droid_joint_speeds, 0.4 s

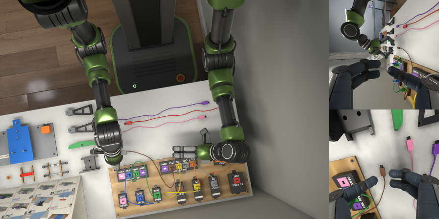R joints -4 -5 115 -8 -71 -168, 492 -208 37, 0 0 -100, -99 14 0, 22, tips 0 -21 129, 12 17 130, -12 18 130. L joints -3 16 94 37 -108 -86, 525 3 156, -16 -95 -26, 9 25 -97, 13, tips 0 16 129, 12 -15 130, -12 -14 130. Torso joints 635. Base. Camera 461 -22 1401, -7 2 -100, 18 98 0

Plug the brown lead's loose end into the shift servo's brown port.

[-0.01, -0.01, -0.20, -0.02, 0.21, 0.04, 0.84, 0.000, -0.008, 0.010, 0.000, 0.015, 0.006, 0.000, 0.014, 0.006, 0.00, 0.00, 0.00, 0.00, 0.00, 0.00, 0.89, 0.000, 0.000, 0.000, 0.000, 0.000, 0.000, 0.000, 0.000, 0.000, 0.000, 0.000, 0.000, 0.000]
